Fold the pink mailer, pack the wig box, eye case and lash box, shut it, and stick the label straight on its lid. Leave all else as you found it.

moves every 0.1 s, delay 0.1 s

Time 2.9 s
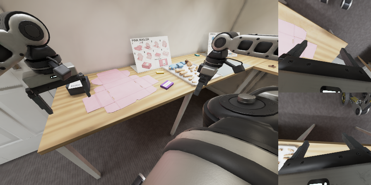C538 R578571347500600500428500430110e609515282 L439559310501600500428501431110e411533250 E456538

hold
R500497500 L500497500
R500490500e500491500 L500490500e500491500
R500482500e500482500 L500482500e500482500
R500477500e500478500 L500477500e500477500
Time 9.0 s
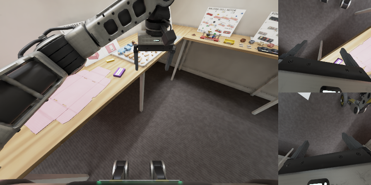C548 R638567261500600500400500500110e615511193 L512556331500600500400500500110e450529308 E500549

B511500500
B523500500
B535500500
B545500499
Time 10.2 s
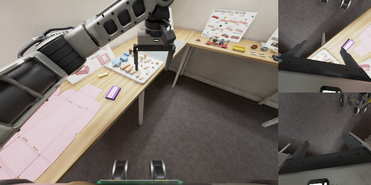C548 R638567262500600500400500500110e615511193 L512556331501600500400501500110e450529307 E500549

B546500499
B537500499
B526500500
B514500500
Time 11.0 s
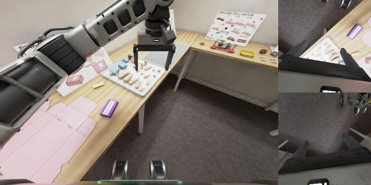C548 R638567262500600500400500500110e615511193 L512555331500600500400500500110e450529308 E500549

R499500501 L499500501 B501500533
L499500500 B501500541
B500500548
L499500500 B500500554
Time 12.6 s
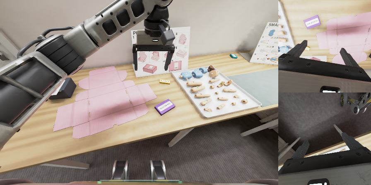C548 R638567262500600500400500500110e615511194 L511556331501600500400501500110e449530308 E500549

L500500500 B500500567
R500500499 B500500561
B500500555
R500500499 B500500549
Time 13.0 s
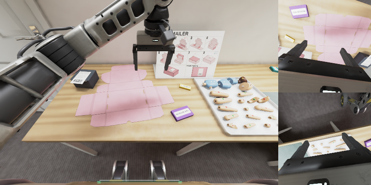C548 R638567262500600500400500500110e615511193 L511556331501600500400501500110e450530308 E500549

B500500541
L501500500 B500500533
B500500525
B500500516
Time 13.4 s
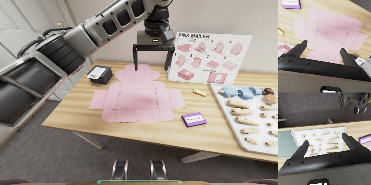C548 R638567262500600500400500500110e615511193 L512556331501600500400501500110e450530308 E500549

R501500499 L501500499 B500500507
hold
R500500499
hold
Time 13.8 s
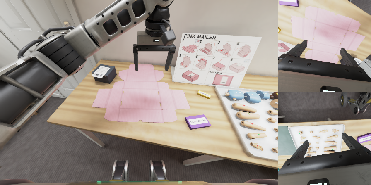C548 R638567262500600500400500500110e615511193 L512556331501600500400501500110e450529308 E500549

hold
hold
R485503516500500500460 L491505506500500500496e490499501
R469505533500500501460 L483510512500500499500e480498502
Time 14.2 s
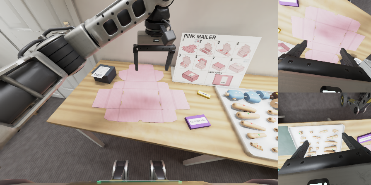C548 R637567262500600500400500500110e615511193 L512556331501600500400501500110e450529308 E500549

R463506540500500501460 L479512515e476496501
R464506538500500501479 L479512514
R464506537 L480511513500501499500
R464506538500501501500 L480512513
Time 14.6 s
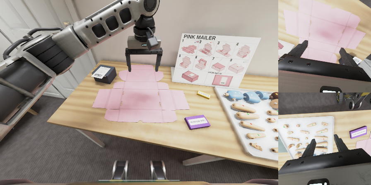C548 R621570279499600500400499500060e622513205 L503562337502600500400502500106e441529308 E500549

R464506539e516522545 L480511514500500499500e480490497
R464506538500500501500 L480512514
R464506538 L479511514500500499500
R464506539501500501500 L480512513
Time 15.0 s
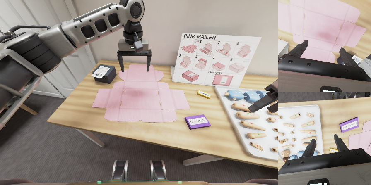C548 R605572296498600500400498501060e629521225 L494566343503600500400503501106e433528307 E500549

R464506539 L480511513
R464506538500500501500 L480511513500500499500
R464506538 L480512514
R464506538500500501500 L479512514
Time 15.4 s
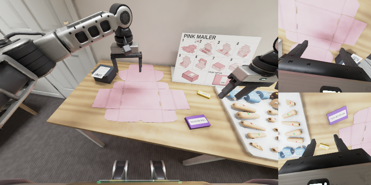C548 R589575313497600500400497501060e628533249 L485571349505600499400505501106e428531306 E500549

R464506538501500501500 L480512513500501499500
R464506538501500501500 L480511513
R464506538 L480511514
R464506538500501501500e470506541 L480512514501500499500
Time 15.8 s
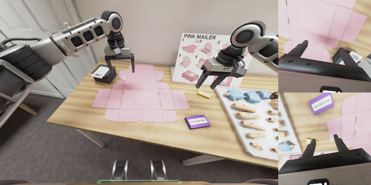C548 R574578329495600500400495501060e618542271 L476576355506600499400506502106e424534305 E500549

R464506538 L481514512
R464506539501500501500 L482515511
R464506538 L486519509
R465508538501500501500 L491523507e498507498
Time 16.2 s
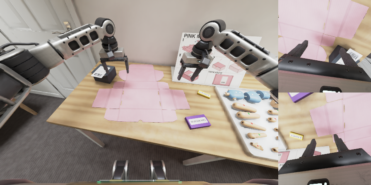C548 R557580346494600499400494502060e603544288 L468582360507600500400507502106e421536304 E500549

R469517534 L495526504
R476528527 L498526501500500499500
R486541516 L500527499
R496546506 L500525500
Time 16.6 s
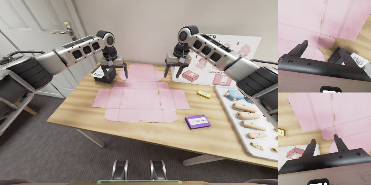C548 R545589359494600499400494502060e587546299 L466594361507600500400507502106e420540303 E500549

R501531500 L501515500
L501505500
R501500500
hold
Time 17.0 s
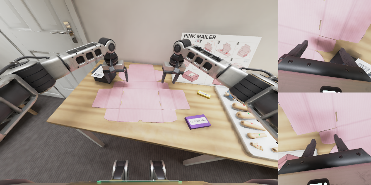C548 R544600360493600500400493502060e585551298 L466599362507600500400507502106e421544303 E500549

R501503500 L500502500
R499515501 L499514500
R498528502 L498527501
R498528502 L499527501
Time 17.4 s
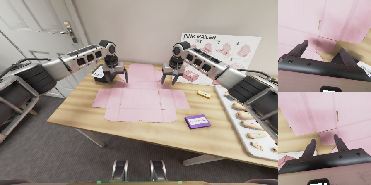C548 R544604360493600500400493502060e585552298 L466604362507600500400507502106e421545302 E500549

R500518501 L500518500
R501508500 L500509500
R500503500
hold
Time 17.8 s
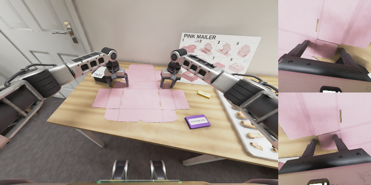C548 R544610361493600500400493502060e583556298 L466610362507600500400507502106e422549302 E500549

hold
R495503500 L505502500500500501500
R489504500500500499500 L510503500500500502500
R487504500 L513503500
R487503500 L510502500
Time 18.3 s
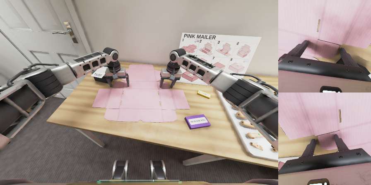C548 R543610361496600500400496502061e582555298 L467610362505600500400505502107e424549303 E500549

R493502500 L507499500
R495499500e500496501 L506497500
R495493500 L507491500
R494486500 L508484500
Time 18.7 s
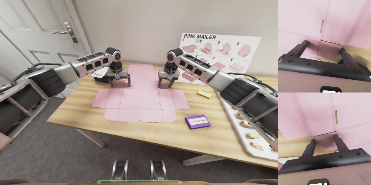C548 R541611360496600500400496502061e581555299 L469611362504600500400504502108e426549303 E500549

R489478499 L511477499
R487474500500499502500 L513475499501500497500
R499484500500499507500 L501485500505500493500
R514500499500499512500 L485499500508500488500
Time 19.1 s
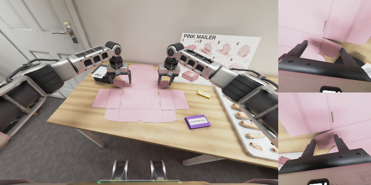C548 R539603361496600500400496502061e580552300 L471602362504600501400504501108e426545304 E500549

R516515500500500514500 L483512500509499486500
R506520500501500516500 L493516500509498484500
R495513500500500517500 L505510500506498482500
R488501500500500518500 L511498500503499482500
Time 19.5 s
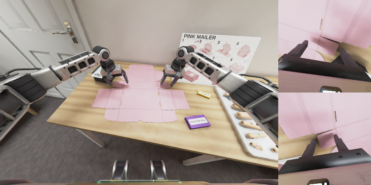C548 R543607360476597500403476501060e587556295 L466605362524596514403524502106e411551296 E500549

R489491501501500517500 L510489500501500483500
R493485500501500516500 L507483499500500484500
R490479500500500512500 L509478499500500488500
R488476500500500507500 L511475500499501493500
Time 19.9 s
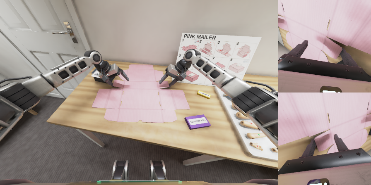C548 R540604360453588501412452501060e590560292 L470602362547587517412547501107e406555292 E500549

R479476500500500503500 L518477500497502496500e508491509
R471480500 L524483499495503499485e516489514
R465489501 L526494499494504500500
R465498501e484498509 L527503499493504500483
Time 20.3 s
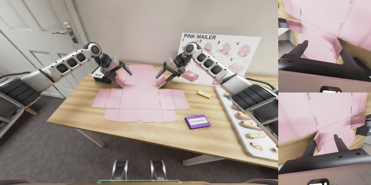C548 R531594360447585501415447501060e588558294 L477592362553584512415553502093e409552295 E500549

R468508501500500502500 L525513500493504498500
R473515501500500504500 L521519500494504496484
R479519500500500506500 L516521499496502495500
R485518500500500507500 L513518500499501494500
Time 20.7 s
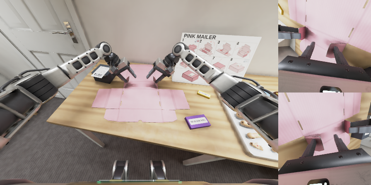C548 R517596361445583501417445501060e581559297 L488596361556583500417556501060e420553300 E500549

R492514500500500507500 L509514500500500493500
R497506500500500505500 L504507500500500494500
R503485497500500498500 L496486497500500502500
R510466493500500490500 L489466493501500510500
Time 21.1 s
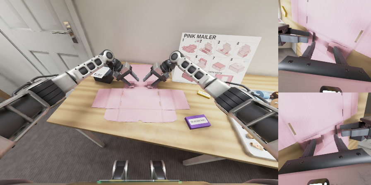C548 R513602361437578501422437501060e579563295 L492602361563578498422563501060e423558299 E500549

R520464482500500486500 L479463483501500514500
R528473472500500485500 L471473473500500515500e470478495
R530485464500500485500 L469485466500500515500
R528494459499500485500 L470494461500500515500
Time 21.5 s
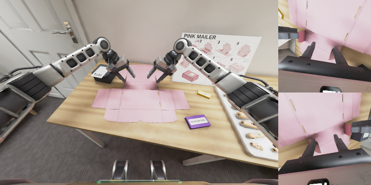C548 R521589353452588501412452501060e587557295 L483589354548588499412548502060e413549298 E500549

R525504456498500487500e529495483 L473504457500500513500
R524510455499500488500 L475510456499500512500
R523512454499499489500 L476512455499500512500
R522512454499499489500 L476512456500500511500
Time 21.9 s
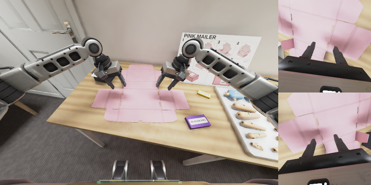C548 R532589335471596501404471502060e600554288 L471589336529596500404529502060e400546291 E500549

R521515455499500489500 L476514457500500511500
R520518457499500489500 L478519458499500511500e484499484
R517529466499500490500 L483529467499500509500
R512536476499500492500 L488536476499500507500
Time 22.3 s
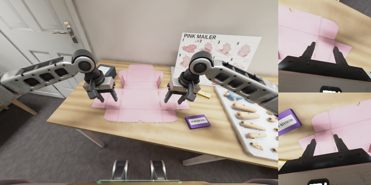C548 R541595316487599501401487502060e609555278 L461595317512599501401512502060e391546283 E500549

R505526487 L494526487499500504500
L498509496500500502500
hold
hold
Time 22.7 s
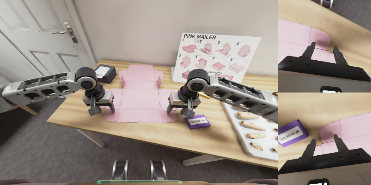C548 R544606309495600500400495502060e610557274 L458606311505600500400505501060e390550280 E500549

R496511499 L502511499
R492521499 L504521498
R490516499 L507516498
R490505500 L510505499
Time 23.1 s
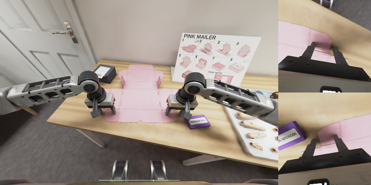C548 R543610309495600500400495502060e609560275 L459610310505600500400505501060e391552280 E500549

R489503500 L511503500
R489503500 L509503500
R492501500 L506501500
R493498500 L504498500
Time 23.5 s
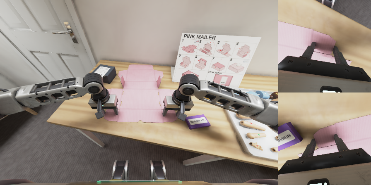C548 R540611309496600500400496502061e607561277 L462611310504600500400504501061e393553282 E500549

R493493499 L504493500
R493486500 L506486500
R489477500 L512477499
R487475500 L513474499500501497500
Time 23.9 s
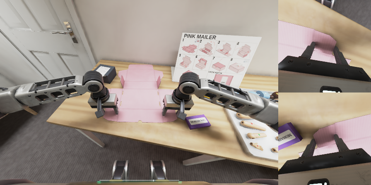C548 R539608309496600500400496502062e606561278 L462608310504600500400504501062e393552283 E500549

R500485500500499507500 L501485500500501493500
R515501499500499512500 L486501500500500488500
R516514499500500515500 L484514500500500485500
R506520500500500516500 L493520500500500484500
